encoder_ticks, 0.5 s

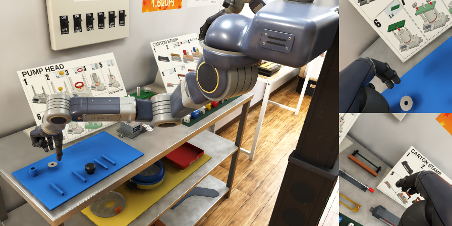R joints 75 78 -51 108 73 -96 22, 446 -353 351, 0 0 -100, 100 0 0, 96, tips 15 -12 123, 21 106 124, 4 106 125, -13 107 122, -28 104 102. L joints -16 50 74 75 -15 -74 -62, 577 348 63, 0 -1 -100, -99 10 0, 52, tips 15 -13 124, 24 -80 126, 6 -80 126, -10 -40 66, -21 -40 59. Torso joints 626. Base. Camera -182 752 643, 53 -71 -46, -78 -63 7
2906,2936,1464,3282,2878,951,2297,96,15,-12,123,21,106,124,4,106,125,-13,107,122,-28,104,102,1870,2619,2884,2903,1876,1206,1343,52,15,-13,124,24,-80,126,6,-80,126,-10,-40,66,-21,-40,59,626,0,0,2048

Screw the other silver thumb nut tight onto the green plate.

2905,2936,1464,3282,2878,951,2297,96,15,-12,123,21,106,124,4,106,125,-13,107,122,-28,104,102,1885,2618,2880,2891,1877,1211,1338,52,15,-13,124,24,-81,126,6,-80,126,-10,-40,66,-22,-40,59,626,0,0,2048
